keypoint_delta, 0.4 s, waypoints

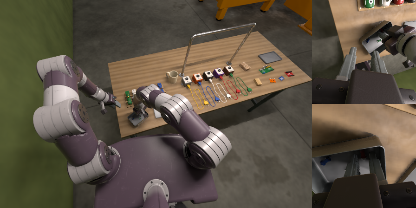R -118 940 416, 1 100 -1, 73 0 69, 23. L -266 762 396, 30 95 11, 95 -30 0, 32. Camera 957, 0 88 47, 100 0 0

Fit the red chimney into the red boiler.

R500500500517500515484500484 L500500500
